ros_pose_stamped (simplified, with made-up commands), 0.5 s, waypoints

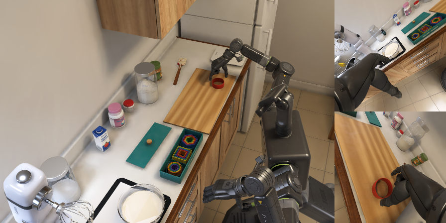R 302 -599 74, 0 0 -100, 95 32 0, 59, tips 15 -4 124, 15 97 125, 7 43 74, -10 40 66, -21 39 59. L 301 372 284, 0 0 -100, -94 34 0, 96, tips 15 12 123, 21 -106 124, 4 -106 125, -13 -107 122, -28 -104 102. Base. Camera 372 1023 1331, 11 -72 -69, -99 -10 -6
right_pose: {position: {x: 0.3017, y: -0.5989, z: 0.0739}, orientation: {x: 0.585, y: 0.811, z: 0.001, w: 0.001}}
right_gripper: {position: 0.0592}
right_thumb: {thumb_x: 0.0148, thumb_y: -0.0039, thumb_z: 0.1244}
right_index: {index_x: 0.0150, index_y: 0.0972, index_z: 0.1254}
right_middle: {middle_x: 0.0066, middle_y: 0.0433, middle_z: 0.0739}
right_ring: {ring_x: -0.0098, ring_y: 0.0403, ring_z: 0.0659}
right_little: {little_x: -0.0213, little_y: 0.0392, little_z: 0.0593}
left_pose: {position: {x: 0.3007, y: 0.3722, z: 0.2845}, orientation: {x: -0.574, y: 0.819, z: 0.000, w: 0.001}}
left_gripper: {position: 0.0960}
left_thumb: {thumb_x: 0.0151, thumb_y: 0.0120, thumb_z: 0.1231}
left_index: {index_x: 0.0211, index_y: -0.1057, index_z: 0.1242}
left_middle: {middle_x: 0.0040, middle_y: -0.1062, middle_z: 0.1253}
left_ring: {ring_x: -0.0125, ring_y: -0.1069, ring_z: 0.1215}
left_little: {little_x: -0.0281, little_y: -0.1044, little_z: 0.1022}
base: {forward: 0.0000, left: 0.0000, turn_left: 0.000}

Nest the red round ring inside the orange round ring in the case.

right_pose: {position: {x: 0.3004, y: -0.5987, z: 0.0389}, orientation: {x: 0.585, y: 0.811, z: 0.001, w: 0.001}}
right_gripper: {position: 0.0595}
right_thumb: {thumb_x: 0.0148, thumb_y: -0.0034, thumb_z: 0.1244}
right_index: {index_x: 0.0151, index_y: 0.0970, index_z: 0.1255}
right_middle: {middle_x: 0.0066, middle_y: 0.0433, middle_z: 0.0740}
right_ring: {ring_x: -0.0099, ring_y: 0.0405, ring_z: 0.0650}
right_little: {little_x: -0.0210, little_y: 0.0390, little_z: 0.0595}
base: {forward: 0.0001, left: 0.0000, turn_left: 0.000}
